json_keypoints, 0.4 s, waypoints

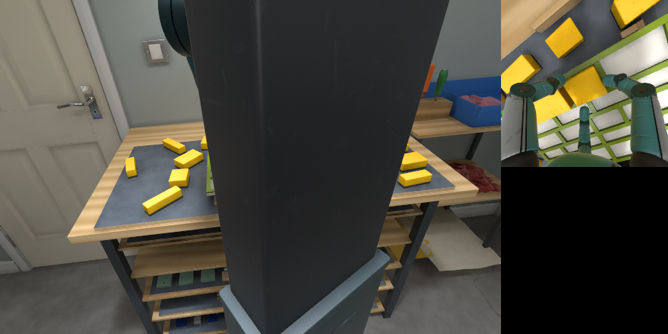R 382 -354 971, 18 -10 -98, -98 -2 -18, 67, tips 0 -42 153, 36 21 153, -37 21 153. Base. Camera -284 192 1404, 70 -45 -55, -57 -82 -5
{"arm": {"points": [360.4, -341.8, 1088.5, 424.9, -353.2, 978.9, 339.1, -354.9, 963.3], "thumb": [0.0, -41.8, 152.7], "index": [36.0, 20.8, 152.6], "middle": [-36.6, 21.1, 152.5]}, "base": [0.0, 0.0, 0.000]}

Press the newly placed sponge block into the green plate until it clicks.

{"arm": {"points": [380.2, -376.7, 1102.6, 445.8, -387.1, 993.3, 358.7, -388.6, 977.0], "thumb": [0.0, -42.4, 152.7], "index": [36.7, 20.7, 152.6], "middle": [-36.7, 21.0, 152.6]}, "base": [0.0, 0.0, 0.001]}
